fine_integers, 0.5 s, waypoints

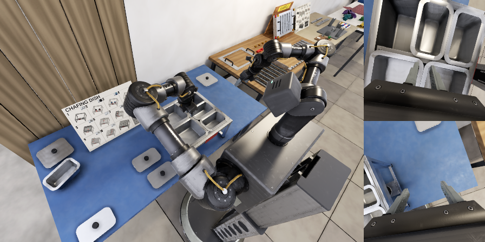R 433 -441 303, 31 -5 -95, -17 -99 0, 80. L 476 -32 242, 0 -31 -95, -100 0 0, 28. Base. Camera 38 466 987, 44 -44 -78, -64 -76 7
43297,-44092,30271,30645,-2659,4894,8028,47624,-3221,24164,20483,-20497,3298,2843,0,0,0

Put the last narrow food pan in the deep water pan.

43561,-44138,30140,30651,-2660,4853,8028,47868,-3276,24046,20476,-20486,3264,2843,9884,-3,-3
